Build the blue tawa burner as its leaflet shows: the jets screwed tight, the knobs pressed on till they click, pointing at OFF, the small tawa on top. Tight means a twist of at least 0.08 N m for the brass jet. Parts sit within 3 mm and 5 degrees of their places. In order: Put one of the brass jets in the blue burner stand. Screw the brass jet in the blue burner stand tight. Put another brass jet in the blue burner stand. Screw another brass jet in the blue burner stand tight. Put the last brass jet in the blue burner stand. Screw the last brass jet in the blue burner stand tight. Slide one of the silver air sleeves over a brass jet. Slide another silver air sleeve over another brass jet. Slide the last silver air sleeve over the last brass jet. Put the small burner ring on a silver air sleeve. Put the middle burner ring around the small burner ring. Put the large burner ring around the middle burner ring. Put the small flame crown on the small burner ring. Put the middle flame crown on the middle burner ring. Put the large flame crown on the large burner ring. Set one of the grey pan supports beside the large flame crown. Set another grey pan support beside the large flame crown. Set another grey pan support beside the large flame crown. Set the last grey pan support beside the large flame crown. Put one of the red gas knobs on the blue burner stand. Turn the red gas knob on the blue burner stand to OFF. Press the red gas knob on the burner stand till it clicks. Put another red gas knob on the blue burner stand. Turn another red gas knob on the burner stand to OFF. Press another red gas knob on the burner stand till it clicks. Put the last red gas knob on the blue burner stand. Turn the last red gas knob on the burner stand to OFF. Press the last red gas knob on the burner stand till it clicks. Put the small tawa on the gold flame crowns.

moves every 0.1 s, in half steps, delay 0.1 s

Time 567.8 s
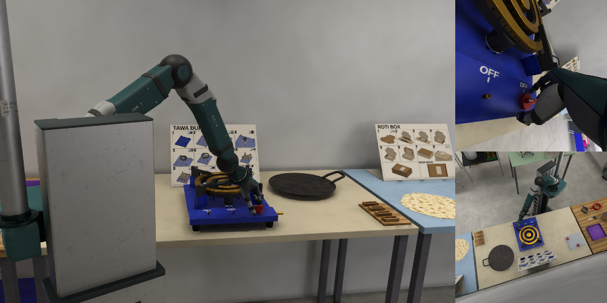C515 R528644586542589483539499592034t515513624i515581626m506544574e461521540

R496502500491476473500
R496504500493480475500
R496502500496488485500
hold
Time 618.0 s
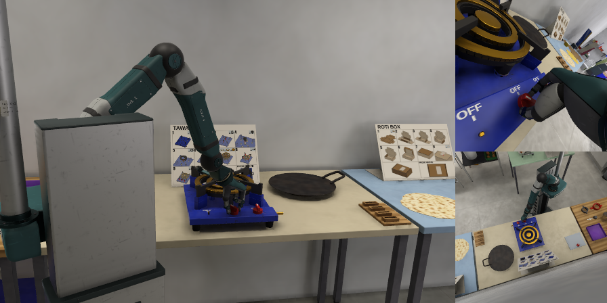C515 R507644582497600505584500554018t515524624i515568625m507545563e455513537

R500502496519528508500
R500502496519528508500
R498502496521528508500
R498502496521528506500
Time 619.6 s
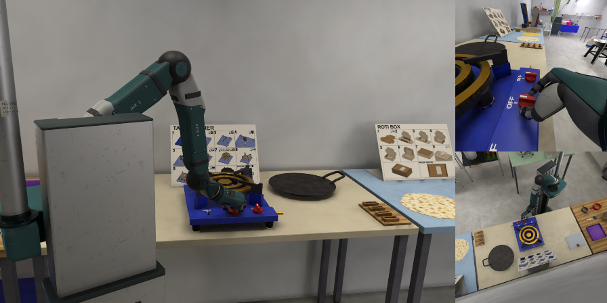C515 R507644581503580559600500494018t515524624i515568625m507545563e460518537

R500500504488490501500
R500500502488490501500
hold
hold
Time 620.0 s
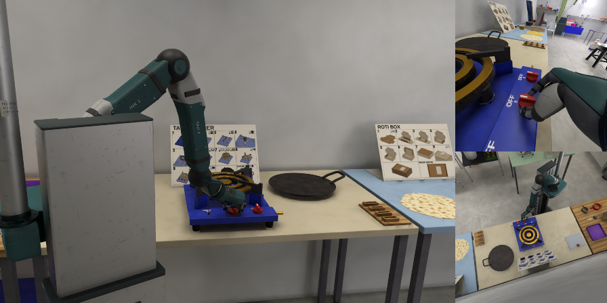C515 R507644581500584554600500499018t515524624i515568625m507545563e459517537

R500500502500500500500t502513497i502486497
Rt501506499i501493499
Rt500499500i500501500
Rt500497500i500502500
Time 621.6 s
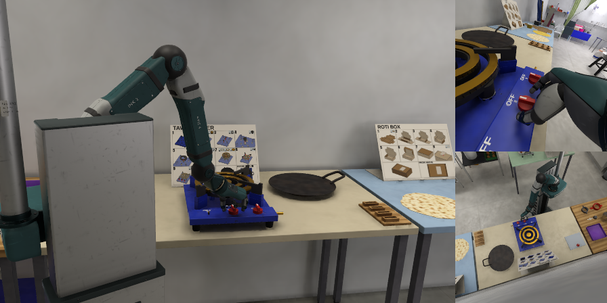C515 R507643582496590543599499510034t515513624i515580626m506544574e457514536

R500488504479474494500
R500488504479474492500
R499488506481474492500
R499490506481476492500
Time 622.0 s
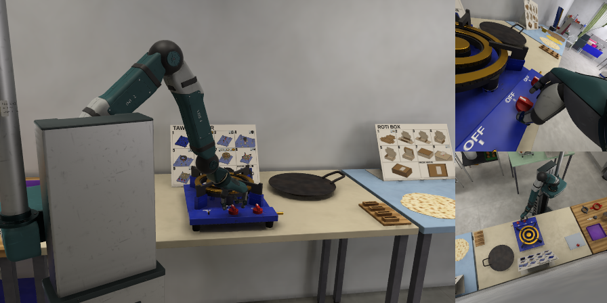C515 R507640582495597525595497531034t515513624i515580626m506544574e454511535

R500490504481474492500
R500488504481474492500
R498488504481474494500
R498490504481474494500
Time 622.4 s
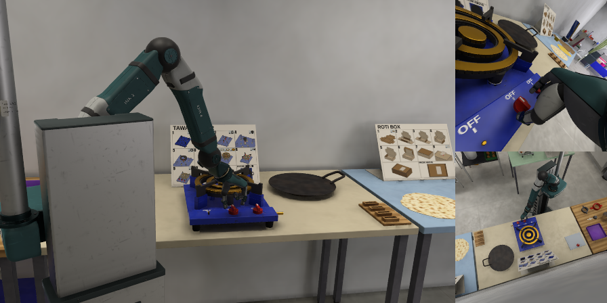C515 R507638582497599510587498549034t515513624i515580626m506544574e452509534

R500492504483474492500
R500492504487480495500
hold
hold
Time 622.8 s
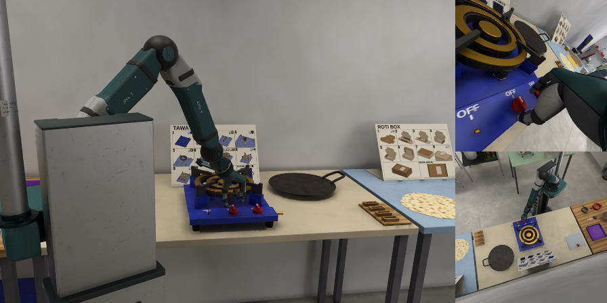C515 R507637582500600500579500561034t515513624i515580626m506544574e451508534

hold
R498520502496494498500
R498536502494488495500
R500538502496492496500
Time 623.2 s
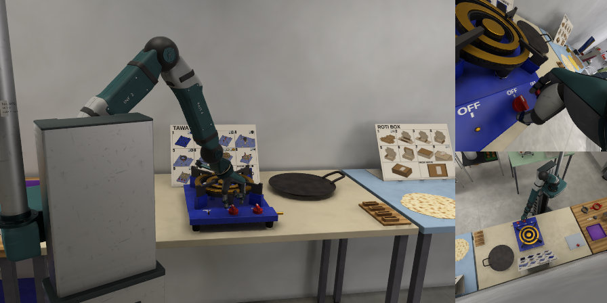C515 R507640582501600497577501564034t515513624i515580626m506544574e453511536

R500528500
R498514498
hold
R500500500
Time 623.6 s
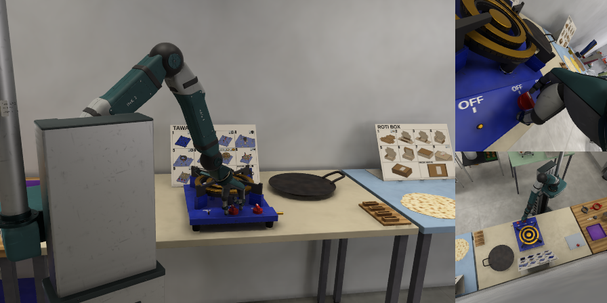C515 R507644582502600497576500565034t515513624i515580626m506544574e455513537

hold
Rt500505500i501495500
hold
Rt500505500i500495500
Rt500504500i500494500
Rt500504500i500494500
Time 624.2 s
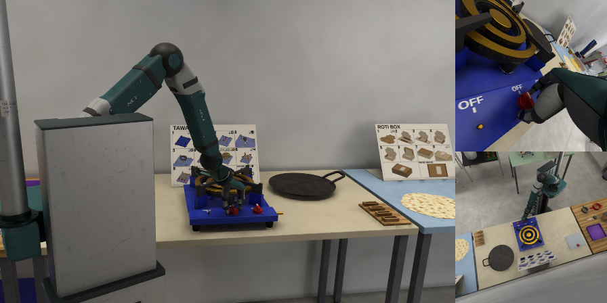C515 R507644582502600497576500565027t515517624i515576626m506544574e455513537

Rt500504500i500494500
Rt500504500i500494500
Rt500504500i500497500
Rt500501500i500496499
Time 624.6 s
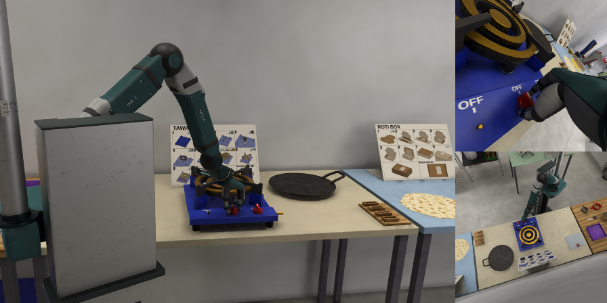C515 R507644582502600497576500565020t515522625i515570626m506544574e455513537

Rt500507499i501491498m500500498
Rt501512497i502486496m500500497
Rt501514497i502485496m500500497
Rt501515497i502484496m500500497
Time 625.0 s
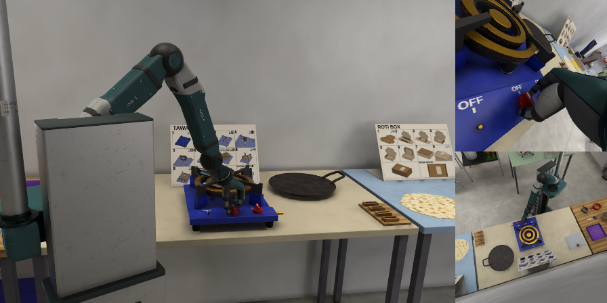C515 R507644582502600497576500565018t515523624i516568625m506544571e455513537

Rm500500497
R500500500504506502500m500500497
R500500498507514507500m500500497
R500500498509518507500
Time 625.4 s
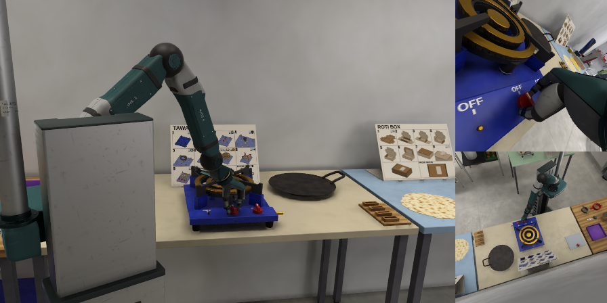C515 R507644582500600500579500561018t515523624i516568626m506544568e455513537

R500500498509516507500t501510498i501489497m500500497
R500500498506510505500t501506499i500493498m500500497
hold
Rm500501499
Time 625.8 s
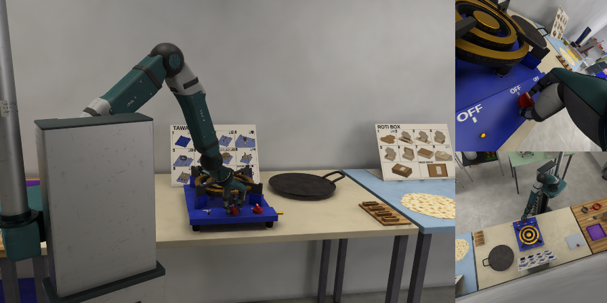C515 R507644582497600504584500555018t515523624i515568625m506544565e455513537

hold
Rt501505499i501494499
Rt500502500i500498500m500499500
Rt500499500i500501500
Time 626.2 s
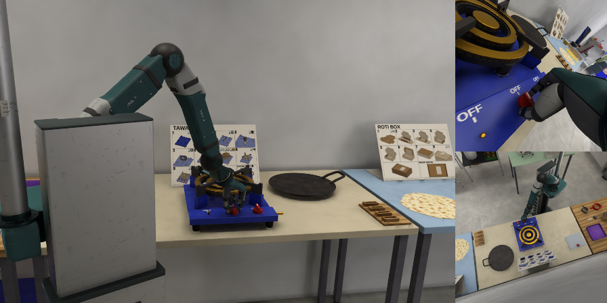C515 R507644582497600504584500555019t515522624i515569625m506545564e455513537

Rt500497500i500503500
Rt500495500i500505500
Rt500490500i500512500m500500505
Rt500493500i500509500m500500506
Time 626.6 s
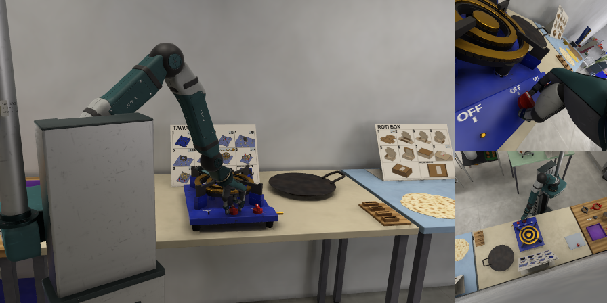C515 R507644582497600504584500555027t515517625i515575626m506543565e455513537

Rt500496500m500500506
Rm500500505
Rm500500504
R500496500
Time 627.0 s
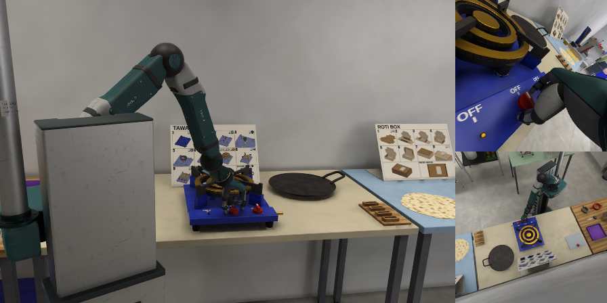C515 R507644582497600504584500555034t515513625i515581626m506543572e455513537

R500482500496496498500
R500466500494490495500m500500501
R498462502494490495500
R498472502494492497500i501499500
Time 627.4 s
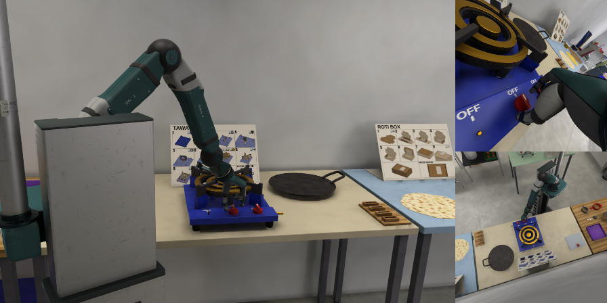C515 R507639582499600502581500559034t515513625i515581626m506543574e453511536

R500484502
hold
hold
hold
R489500491498500504500
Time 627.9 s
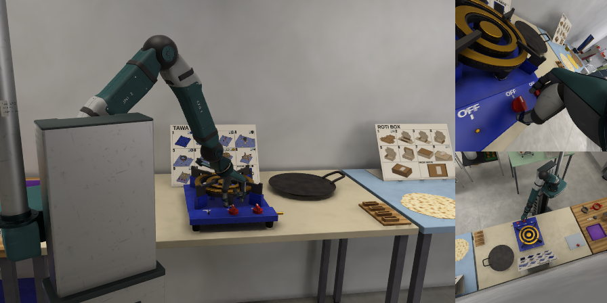C515 R507636582500600500579501561034t515513625i515580626m506543574e451508534

R478498482493500509500
R472496479491500511500
R474496479491500511500
R485498488
